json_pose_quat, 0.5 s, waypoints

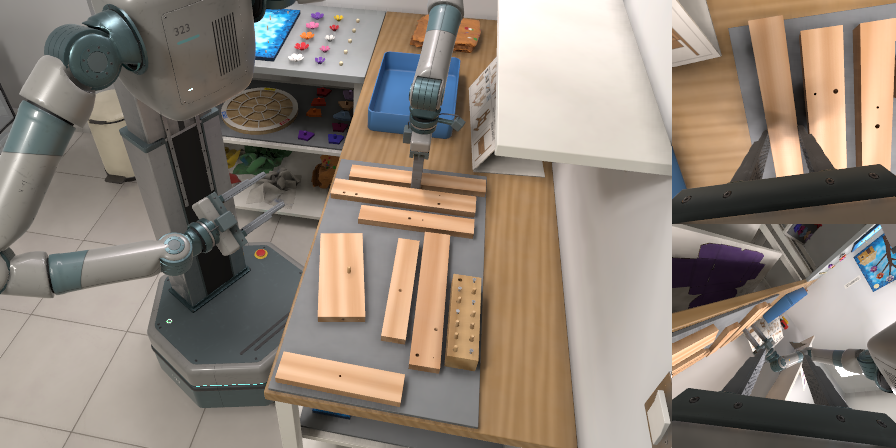R 305 -27 950, 0 100 0, -70 0 71, 68. L 442 359 823, 0 0 -100, 53 -85 0, 50. Base. Camera 1085 -629 1818, -49 51 -71, 73 68 -1
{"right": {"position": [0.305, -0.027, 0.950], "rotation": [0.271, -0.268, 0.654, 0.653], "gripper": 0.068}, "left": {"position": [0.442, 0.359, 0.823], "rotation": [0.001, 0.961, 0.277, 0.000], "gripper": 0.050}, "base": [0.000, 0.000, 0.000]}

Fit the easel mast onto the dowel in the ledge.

{"right": {"position": [0.342, -0.024, 0.962], "rotation": [0.168, -0.132, 0.680, 0.701]}, "left": {"position": [0.440, 0.340, 0.871], "rotation": [0.035, 0.952, 0.302, -0.043], "gripper": 0.039}}
